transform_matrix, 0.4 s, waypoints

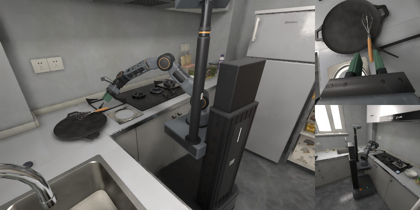R 483 470 99, -2 75 -66, 100 2 -1, 31. Base. Camera -522 709 512, 75 -50 -44, -56 -83 -1
matrix: -0.007 1.000 -0.020 0.483 0.662 0.020 0.749 0.470 0.749 -0.008 -0.662 0.099; gripper: 0.031
base: 0.000 0.000 0.000

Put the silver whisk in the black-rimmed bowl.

matrix: -0.001 1.000 -0.014 0.488 0.662 0.011 0.749 0.478 0.749 -0.008 -0.662 0.064; gripper: 0.028
